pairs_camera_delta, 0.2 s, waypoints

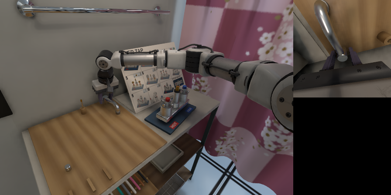R -207 11 756, -18 73 66, -79 29 -54, 42. Base. Camera 451, 5 -85 -53

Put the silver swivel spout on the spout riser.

position x=+0 y=+0 z=+0 grip=-40
